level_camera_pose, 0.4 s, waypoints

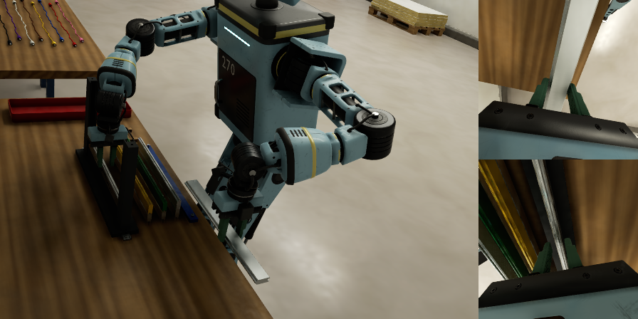R -261 843 1328, 0 100 1, -88 1 -47, 26. L 126 739 937, 0 100 0, 88 0 48, 38. Base. Camera 946, 10 49 87, 98 -20 0
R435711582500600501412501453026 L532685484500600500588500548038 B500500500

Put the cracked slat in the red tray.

R435719582500600501412500453026 L532685484499600500588500548000
